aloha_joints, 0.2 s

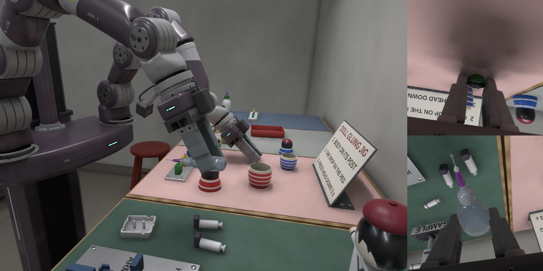R joints -5 31 -1 86 4 36 -7, 613 -134 144, 46 8 -88, -16 99 0, 38. L joints 2 31 12 110 18 -20 -11, 589 226 19, 71 12 -69, -17 98 0, 23. Torso joints 553. Base. Camera 807 -525 324, -45 84 -30, 88 47 1
[0.027, 0.542, 0.214, 1.919, 0.307, -0.349, -0.183, 0.24, -0.082, 0.544, -0.024, 1.502, 0.066, 0.635, -0.125, 0.40, 0.553, 0.000, 0.000, 0.000]

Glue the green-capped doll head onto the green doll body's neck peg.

[0.058, 0.526, 0.201, 1.893, 0.142, -0.212, -0.096, 0.22, -0.082, 0.544, -0.024, 1.503, 0.066, 0.635, -0.125, 0.39, 0.553, 0.000, 0.000, 0.000]
